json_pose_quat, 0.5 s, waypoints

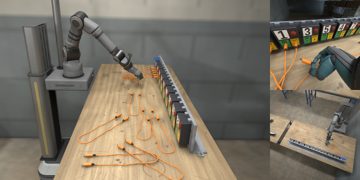R 523 -71 914, 28 56 -78, 73 -65 -21, 0, tips 14 28 90, 16 43 91, 5 37 55. Base. Camera 447 -1447 1422, 3 92 -40, 100 -2 3
{"arm": {"position": [0.523, -0.071, 0.914], "rotation": [0.220, -0.874, -0.356, -0.248], "gripper": 0.000, "thumb": [0.014, 0.028, 0.090], "index": [0.016, 0.043, 0.091], "middle": [0.005, 0.037, 0.055]}, "base": [0.000, 0.000, 0.000]}

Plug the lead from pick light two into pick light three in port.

{"arm": {"position": [0.563, -0.079, 0.908], "rotation": [0.146, -0.943, -0.072, -0.291], "thumb": [0.015, 0.031, 0.089], "index": [0.017, 0.040, 0.090]}}
